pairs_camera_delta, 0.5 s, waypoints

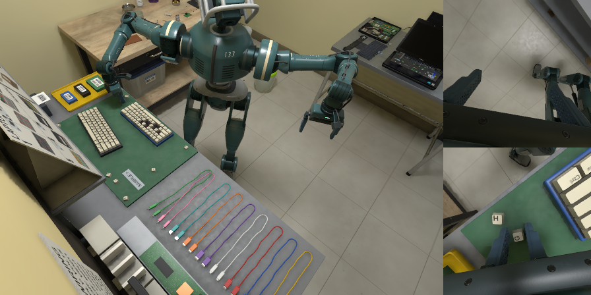R -529 -260 1397, 8 54 84, 41 75 -52, 26. L 374 -61 1031, -8 60 80, -97 -23 8, 110. Base. Camera 1825, 8 -60 -80

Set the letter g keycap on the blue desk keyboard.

R: position x=+0 y=+0 z=+0 rotation rx=+0.1 ry=+0.3 rz=-0.3 grip=-15 | base forward=+0 left=+0 turn_left=+0.0
